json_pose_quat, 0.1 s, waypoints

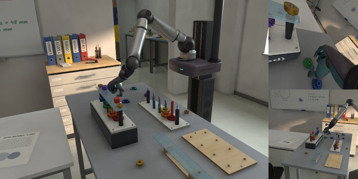R 635 57 57, 7 8 -99, 75 -66 0, 19, tips 16 23 107, 17 71 108, 7 43 74, -10 40 66, -21 39 60. Base. Camera 1013 1205 532, -39 -86 -34, -91 42 -4
{"arm": {"position": [0.635, 0.057, 0.057], "rotation": [0.023, -0.909, -0.414, -0.047], "gripper": 0.019, "thumb": [0.016, 0.023, 0.107], "index": [0.017, 0.071, 0.108], "middle": [0.007, 0.043, 0.074], "ring": [-0.010, 0.040, 0.066], "little": [-0.021, 0.039, 0.060]}, "base": [0.000, 0.000, 0.000]}

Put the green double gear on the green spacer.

{"arm": {"position": [0.637, 0.055, 0.050], "rotation": [0.023, -0.907, -0.418, -0.049], "gripper": 0.020, "index": [0.017, 0.070, 0.108], "middle": [0.007, 0.043, 0.073]}, "base": [0.000, 0.001, 0.000]}
